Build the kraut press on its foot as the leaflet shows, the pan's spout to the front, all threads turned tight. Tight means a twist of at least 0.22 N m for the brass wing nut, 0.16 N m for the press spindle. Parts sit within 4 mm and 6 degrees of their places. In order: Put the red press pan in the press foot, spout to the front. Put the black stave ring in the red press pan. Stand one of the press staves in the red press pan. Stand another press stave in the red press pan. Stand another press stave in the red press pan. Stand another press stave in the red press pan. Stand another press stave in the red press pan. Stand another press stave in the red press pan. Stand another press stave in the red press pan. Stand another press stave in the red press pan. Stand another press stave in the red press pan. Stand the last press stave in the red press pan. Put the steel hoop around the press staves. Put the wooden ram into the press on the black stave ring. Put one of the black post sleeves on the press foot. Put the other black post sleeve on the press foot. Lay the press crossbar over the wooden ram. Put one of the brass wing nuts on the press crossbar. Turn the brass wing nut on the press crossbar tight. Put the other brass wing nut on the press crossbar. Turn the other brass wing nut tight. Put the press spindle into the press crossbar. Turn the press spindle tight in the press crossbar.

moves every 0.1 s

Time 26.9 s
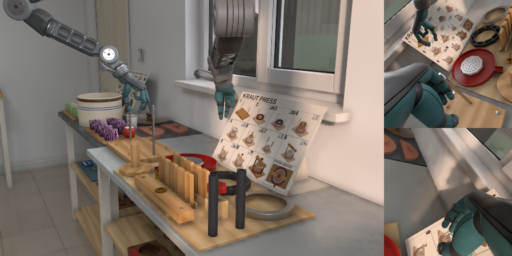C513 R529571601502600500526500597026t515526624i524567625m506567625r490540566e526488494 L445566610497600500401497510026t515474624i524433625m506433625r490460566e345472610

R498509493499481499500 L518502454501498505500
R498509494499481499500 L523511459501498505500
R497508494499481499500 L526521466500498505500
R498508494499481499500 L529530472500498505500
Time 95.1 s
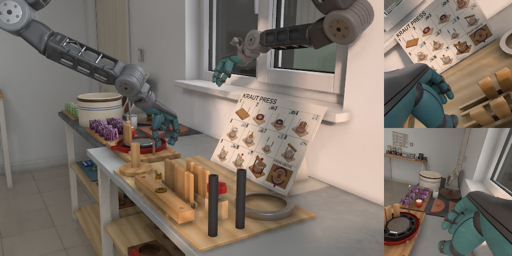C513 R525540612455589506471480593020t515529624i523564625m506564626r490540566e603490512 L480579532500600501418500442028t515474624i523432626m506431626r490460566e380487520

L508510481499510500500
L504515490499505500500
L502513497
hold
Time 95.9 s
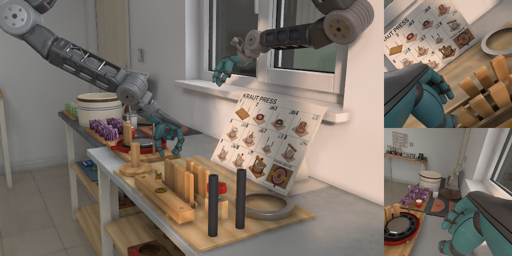C513 R525540612455589506471480593020t515529624i523564625m506564626r490540566e603490512 L483584527500600500413500450028t515474624i523432626m506431626r490460566e383489520

L498512499t500499500i500502500m500502500
L499518498t500496500i500505500m500505500
L500519499i500505500m500505500
L500514500t500496500i500506500m500506500
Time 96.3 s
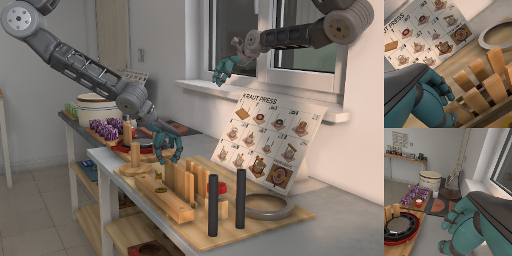C513 R525540612455589506471480593020t515529624i523564625m506564626r490540566e603490512 L482591526500600500413500450020t515471624i524436626m506436626r490460566e386491519

L500507500t500496500i500506500m500506500
Li500506500m500506500
Lt500497501i500506500m500506500
Lt500496501i500506500m500506500
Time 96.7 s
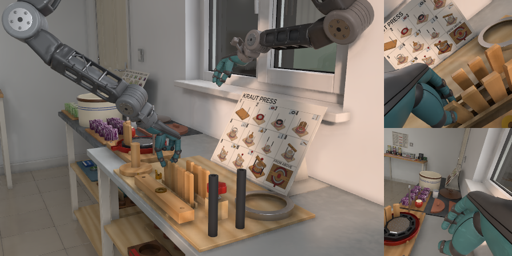C513 R525540612455589506471480593020t515529624i523564625m506564626r490540566e603490512 L482592526500600500413500450010t515468625i524443626m506443626r490460566e387491519

Lt500501500i500507500m500501500
Lt501494498i499503499m500502499
Lt501487495i499504497m500504497r500500498
Lt502482494i498505496m500506496r500500497
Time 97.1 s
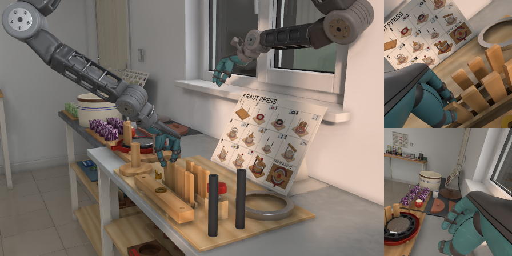C513 R525540612455589506471480593020t515529624i523564625m506564626r490540566e603490512 L482592526500600500413500450008t515467624i524445627m506444625r490460565e387491519

Li499506496r500500497
Lt502486496m499507497r500500497
L500494500i498508497r500500497
L500485500r500500497
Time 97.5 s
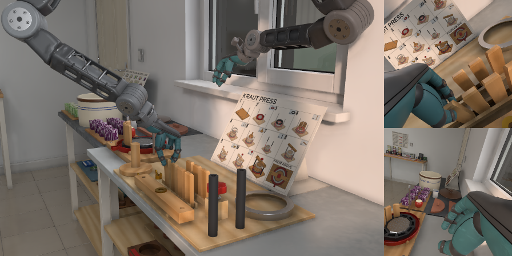C513 R525540612455589506471480593020t515529624i523564625m506564626r490540566e603490512 L482591526500600500413500450007t515466624i524444626m506444625r490460560e386491519

L499471500
L500457500r500499497e481487509
L499448501
L498446504500499500500
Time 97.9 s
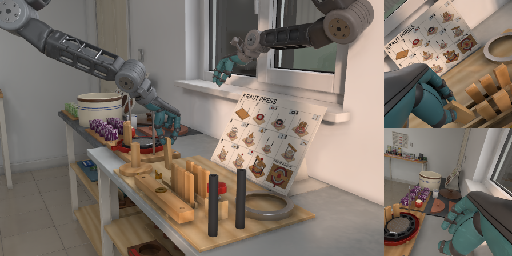C513 R525540612455589506471479593020t515529624i523564625m506564626r490540566e603490512 L482572527500600500413500450007t515466624i523444626m506444625r490459557e379486521

L493454511500496500500r500499499
L487467522500492500500
L481480535500487500500
L475490543500483500500r500499499
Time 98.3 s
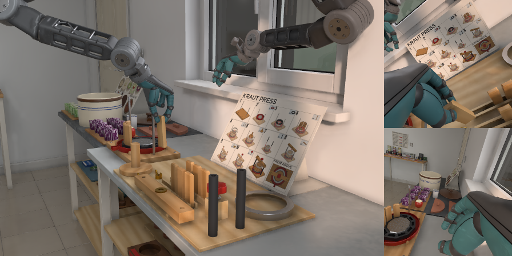C513 R525540612455589506471479593020t515529624i523564625m506564626r490540566e603490512 L476559537500600500421500438007t515466624i523444626m506444625r490458557e371479524

L472495549500480500500
L472496551500480500500e488488513
L474495552501480500500e490490515
L474495553501480500500
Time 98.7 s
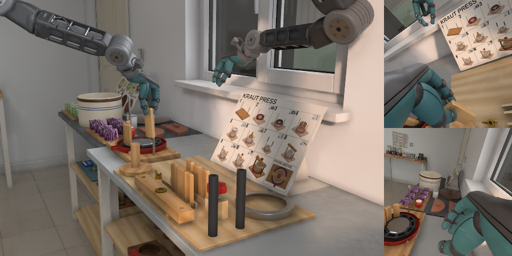C513 R525540612455589506471479593020t515529624i523564625m506564626r490540566e603490512 L464558559500600500442500418007t515466624i523444626m506444625r490457556e366474529

L475495552501480500500
L476496552500480500500
L478496553500480500500
L480496555501480500500
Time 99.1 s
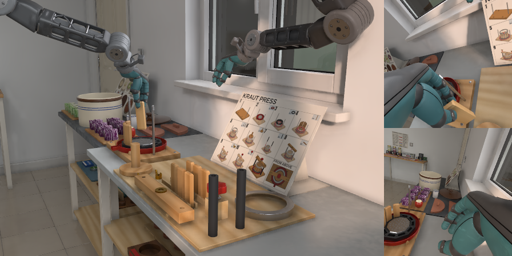C513 R525540612455589506471479593020t515529624i523564625m506564626r490540566e603490512 L454556581501600499468500405007t515466624i523444626m506444625r490457556e364472533

L482496555501480500500
L483497555500480501500e508511514
L484498556500480501500
L485499556500480500500t501486495m500506497
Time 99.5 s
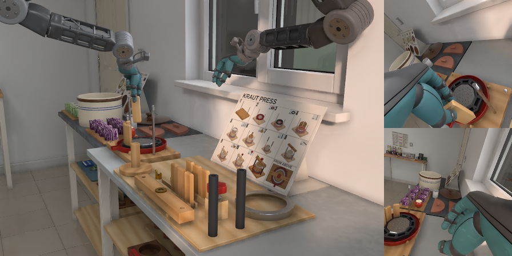C513 R525540612455589506471479593020t515529624i523564625m506564626r490540566e603490512 L446555604500600499497499400007t515466624i523444626m506444625r490457556e368476539

L487500555500481500500
L488500556500481500500
L490499557500480500500e527523522
L491499557501480501500e530522525
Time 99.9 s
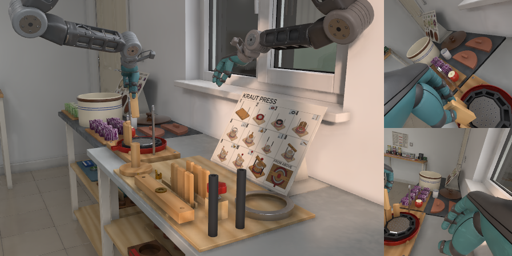C513 R525540612455589506471480593020t515529624i523564625m506564626r490540566e603490512 L441556628500600499526499403007t515466624i523444626m506444625r490457556e377485546

L492500556501481501500e532520527
L493503552500482500500e533517527
L495512543500485500500
L496526530501490500500
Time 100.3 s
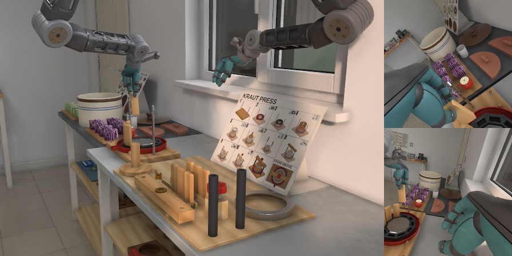C513 R525540612455589506471479593020t515529624i523564625m506564626r490540566e603490512 L438559648500600499548499412007t515466624i523444626m506444625r490457556e391493557

L498541515501495501500
L499550505
L501546500
L500534499
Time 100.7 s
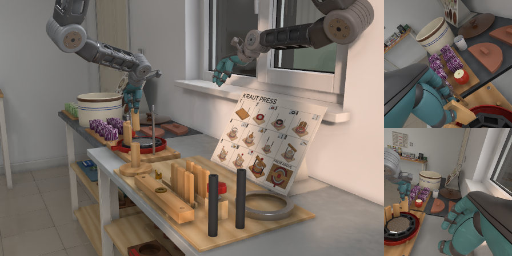C513 R525540612456589506471480593020t515529624i523564625m506564626r490540566e603490512 L438578651500600499551500414007t515466624i523444626m506444625r490457556e400497560

L500519499
L500508499
hold
hold
hold
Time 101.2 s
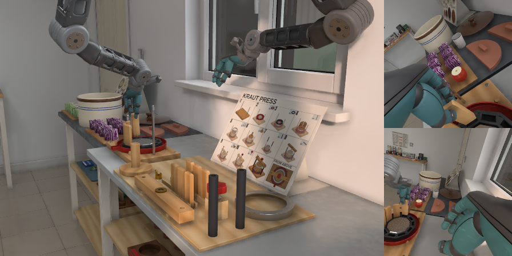C513 R525540612455589506471480593020t515529624i523564625m506564626r490540566e603490512 L438581651500600500550500414007t515466624i523444626m506444625r490457556e403498560

L500500501499500501500
L500501502497500502500
L500502502497500503500t500487496
L499504502498500502500e503499508
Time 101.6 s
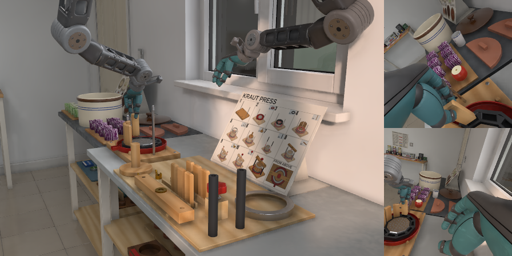C513 R525540612455589506471480593020t515529624i523564625m506564626r490540566e603490512 L438582651497600497550499414007t515466624i523444626m506444625r490457556e404498561

L500505501499500501500
L500505500
L501505500
L500506500
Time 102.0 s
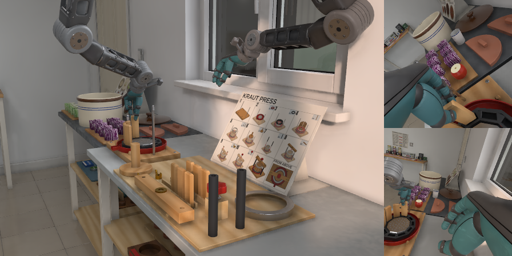C513 R525540612455589506471480593020t515529624i523564625m506564626r490540566e603490512 L438584651496600496550499414007t514466624i523444626m506444625r490457556e405498563

L500505501
L500505500
L500505500
L500506500
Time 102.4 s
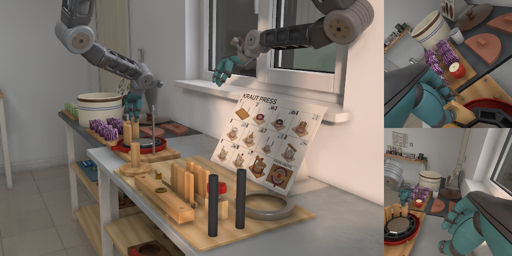C513 R525540612455589506471480593020t515529624i523564625m506564626r490540566e603490512 L438586651496600496550499414007t514466624i523444626m506444625r490457556e406498563

L500506500
L500505500
L500505499
L500504500
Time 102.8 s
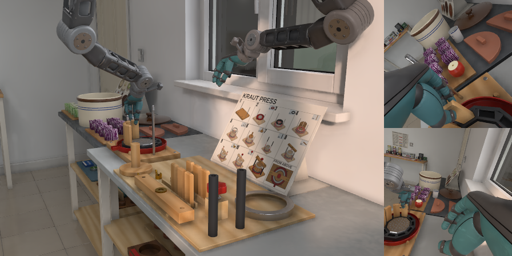C513 R525540612455589506471480593020t515529624i523564625m506564626r490540566e603490512 L438588652496600496550499414007t514466624i523444625m506444625r490457556e407498564

hold
hold
L500500500
hold
hold
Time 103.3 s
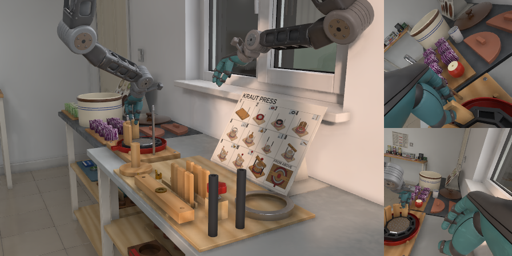C513 R525540612455589506471480593020t515529624i523564625m506564626r490540566e603490512 L438588652496600496550499414007t514466624i523444625m506444625r490457556e408498564

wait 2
Lt501492498i499504499m500504499
Lt500499500i500501500m500501500
Lt500502500i500498500m500498500
Lt500504500i500496500m500496500
Lt500508499i501488500m500489499r500501502
Lt501507500i500490500m500490500r500501505
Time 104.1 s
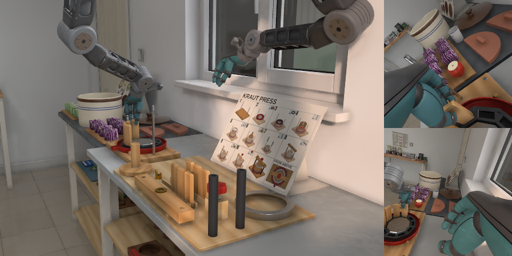C513 R525540612455589506471480593020t515529624i523564625m506564626r490540566e603490512 L438588652496600496550499414018t514471624i524439626m506439625r490457556e408498564

Lt501502500m500494500r500501505
Lr500501506
L500497499r500501505
L500490499r500501504
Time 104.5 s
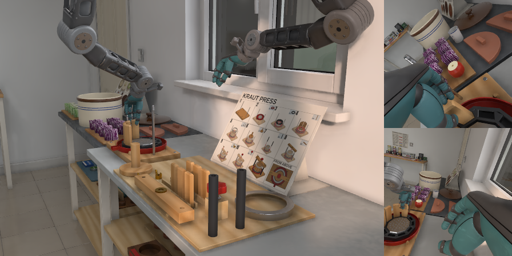C513 R525540612455589506471480593020t515529624i523564625m506564626r490540566e603490512 L438588652496600496550499414026t515474624i523432626m506433625r490459564e407498564

L500477499
L500461500
L501452497499501500500
L504453490499503500500e476492493
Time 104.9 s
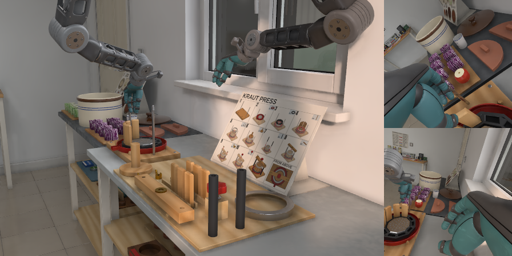C513 R525540612455589506471480593020t515529624i523564625m506564626r490540566e603490512 L438573651496600496550499413026t515473624i523432626m506433625r490460566e401497561

L510463479500507500500t500501500m500499500
L516476465500512500500
L521487454499516499500
L524491450499518499500
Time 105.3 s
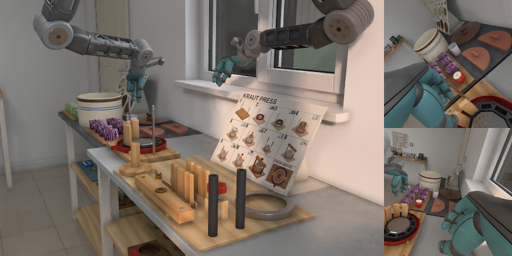C513 R525540612455589506471480593020t515529624i523564625m506564626r490540566e603490512 L444562638496600497536498407027t515474624i523432626m506432625r490460566e391494554

L525492449499518499500e479491480
L525492449499518499500e480490483
L524493449499518499500e482490484
L524494449499518499500
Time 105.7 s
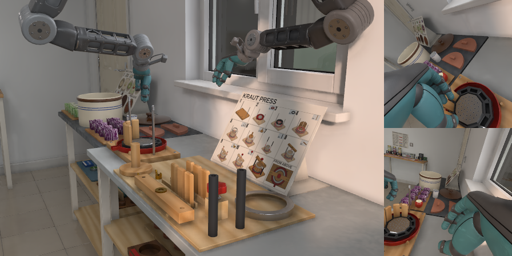C513 R525540612455589506471480593020t515529624i523564625m506564626r490540566e603490512 L455558617497600497510497401027t515474624i523432626m506432625r490460566e383490546

L524497449500518499500
L524502449500518499500
L524508448499518499500
L524512449499518499500
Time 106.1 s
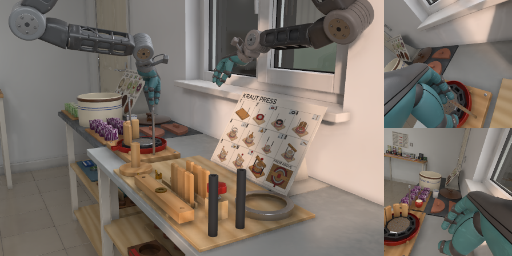C513 R525540612455589506471480593020t515529624i523564625m506564626r490540566e603490512 L465558595497600498484497401027t515474624i523432626m506432625r490460566e379488539

L524515450500518499500e500500490
L524516450500518499500
L524516451500518499500
L523517450499517499500
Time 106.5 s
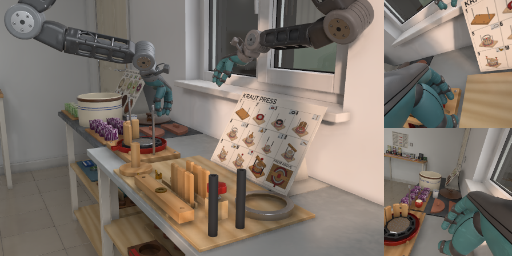C513 R525540612455589506471480593020t515529624i523564625m506564626r490540566e603490512 L476564574498600499458498409027t515474624i523432626m506432625r490460566e380489534

L523517450499517499500
L523517450500518499500
L523516450500518499500e510507493
L524516450500518499500e512509494
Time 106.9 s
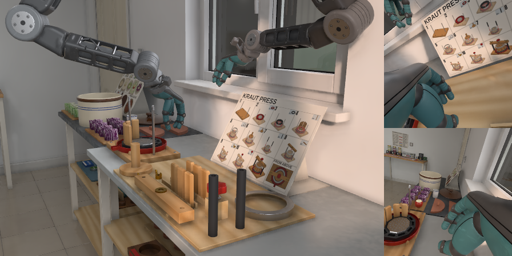C513 R525540612455589506471480593020t515529624i523564625m506564626r490540566e603490512 L486571553499600499437498423027t515474624i523432626m506432625r490460566e384492529

L524516452500517499500e515509493
L524516450499517499500e517509492
L522515453500517499500e517509493
L519514459500515500500
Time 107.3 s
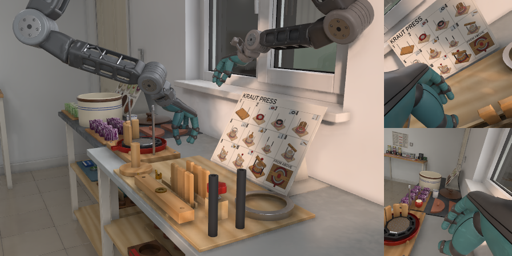C513 R525540612455589506471480593020t515529624i523564625m506564626r490540566e603490512 L496578532500600500419499441027t515474624i523432626m506432625r490460566e391496526

L514513469500511500500
L508514482499506500500
L503512492499503500500
hold
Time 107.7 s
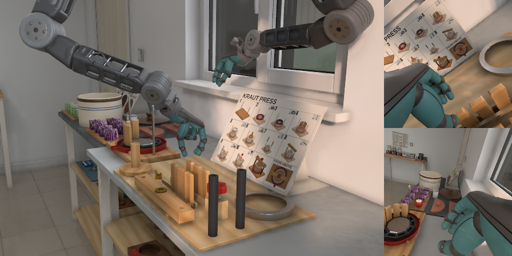C513 R525540612455589506471480593020t515529624i523564625m506564626r490540566e603490512 L500583523499600499413499450027t515474624i523432626m506432625r490460566e396498524

hold
L500500500
hold
L499504500
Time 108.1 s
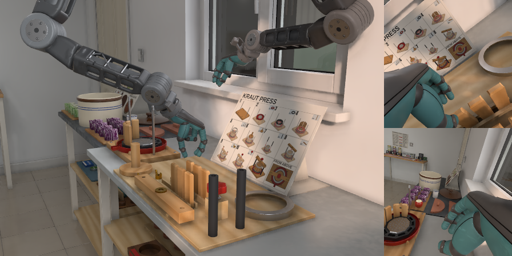C513 R525540612455589506471480593020t515529624i523564625m506564626r490540566e603490512 L500584523499600499413499451027t515474624i523432626m506432625r490460566e396498525

L497511500501500499500
L496517499t500496500i500506500m500505500
L497520499
L499517500t500496500i500506499m500505500
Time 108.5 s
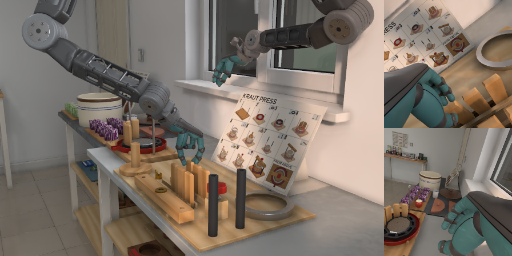C513 R525540612455589506471480593020t515529624i523564625m506564626r490540566e603490512 L499591523500600500413500451019t515471624i523437626m506436625r490460566e398499524

Lt500497500i500506499m500505500
Lt500497500i500505500m500505500
Lt500497500m500505500
Lt500496500i500504500m500505500
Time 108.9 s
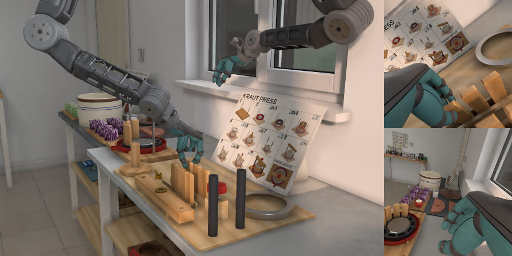C513 R525540612455589506471480593020t515529624i523564625m506564626r490540566e603490512 L499592523500600500413500450011t515468624i523443626m506442625r490460566e399499523

Lt500496500i500505500m500505500
Lt500499500i500501500m500501500
L500501500t501493498i499503499m500502498r500500499
Lt501487496i499505498m499505497r500500497
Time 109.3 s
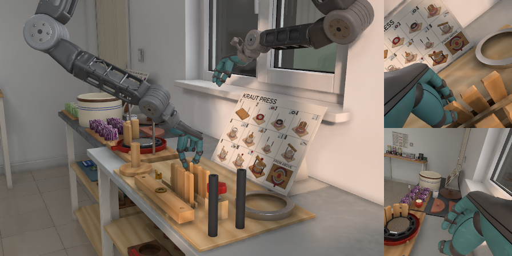C513 R525540612455589506471480593020t515529624i523564625m506564626r490540566e603490512 L499592523500600500413500450008t515467624i523444626m506443625r490460565e399499523

Lt501485495i499507497m499506497
Lr500500497
L500496500t501486496i498508497m500508497r500500497
L500488500
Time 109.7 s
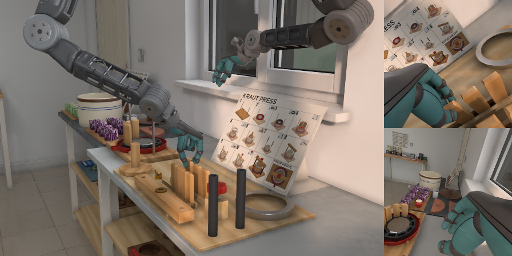C513 R525540612455589506471480593020t515529624i523564625m506564626r490540566e603490512 L499591523500600500413500450007t515466624i524444625m506444625r490459561e399499523

L500476500r500500497e489496504
L500461500e484493505
L499452503500499500500t502485495m499507497r500499497e482491504
L498451507500498500500e483491504
